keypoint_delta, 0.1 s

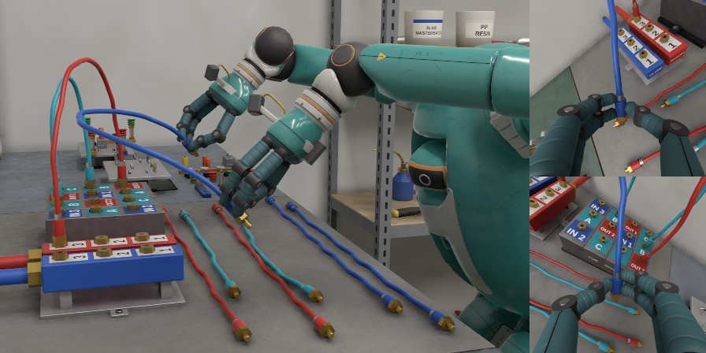R -137 211 1346, -66 73 -17, -60 -38 71, 8, tips 0 -14 144, 12 11 146, -12 11 146. L -37 231 941, -66 74 -15, 25 40 88, 9, tips 0 18 143, 12 -10 145, -12 -7 145. Base. Camera 395, 0 20 98, 100 0 0

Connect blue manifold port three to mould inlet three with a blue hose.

R477512477483476480494485471t500530482i500475487m500474487 L468511498475475508481485523t500472485i500523488m500522488 B500500500
